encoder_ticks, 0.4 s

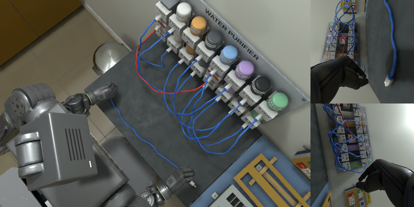R joints -50 36 -19 131 -100 -49 77, 302 -258 187, 74 -47 -47, 66 39 64, 0, tips 13 31 105, 13 47 105, 5 37 63, -8 34 56, -18 33 50. L joints -47 14 0 117 -47 1 7, 311 251 69, 67 38 -63, -66 70 -27, 0, tips 13 -32 104, 13 -47 106, 5 -37 62, -9 -34 56, -18 -32 50. Torso joints 876. Base. Camera 183 -177 1286, 17 19 -97, 74 -67 0
1474,2461,1835,3537,905,1494,2927,0,13,31,105,13,47,105,5,37,63,-8,34,56,-18,33,50,1513,2206,2051,3380,1512,2057,2126,0,13,-32,104,13,-47,106,5,-37,62,-9,-34,56,-18,-32,50,876,0,0,2048

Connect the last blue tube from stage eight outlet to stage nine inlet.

1536,2314,1840,3436,1054,1484,2736,0,13,31,105,13,47,105,5,37,63,-8,34,56,-18,33,50,1492,2174,2063,3390,1505,2067,2116,0,13,-32,104,13,-47,106,5,-37,63,-9,-34,56,-18,-32,50,876,0,0,2048
